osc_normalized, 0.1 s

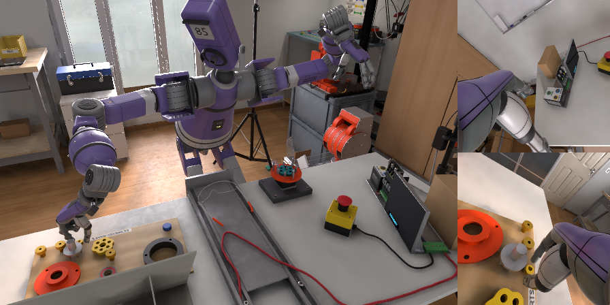R 432 -590 30, 0 0 -100, -44 -90 0, 14, tips 15 26 125, 15 67 125, 6 43 74, -10 40 66. L 380 372 335, 0 0 -100, -94 -34 0, 96, tips 15 12 123, 21 -106 124, 4 -106 125, -13 -107 122. Base. Camera 1212 -469 688, -79 35 -50, 41 91 -1

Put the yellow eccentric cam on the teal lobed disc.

[0.000, -0.001, -0.011, 0.000, 0.000, -0.007, 0.73, 0.000, 0.000, 0.000, 0.000, 0.000, 0.000, 0.000, 0.000, 0.000, 0.000, 0.000, 0.000, 0.000, 0.000, 0.000, 0.000, 0.000, 0.000, -1.00, 0.000, 0.000, 0.000, 0.000, 0.000, 0.000, 0.000, 0.000, 0.000, 0.000, 0.000, 0.000, 0.000, 0.000, 0.000]
